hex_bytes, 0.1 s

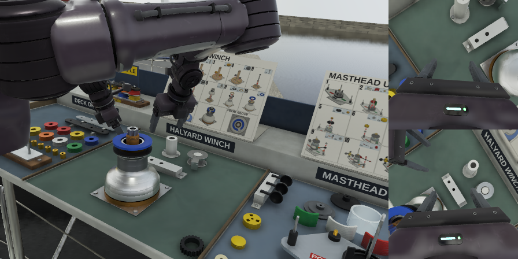R -58 342 880, -25 89 39, 84 0 53, 84. L -210 418 950, 39 91 17, 39 1 -92, 80. Base. Camera 501, 3 37 93, 100 -8 0

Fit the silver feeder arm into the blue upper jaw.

7A892A8BD8078057EA3C880080080080080080045C800800800
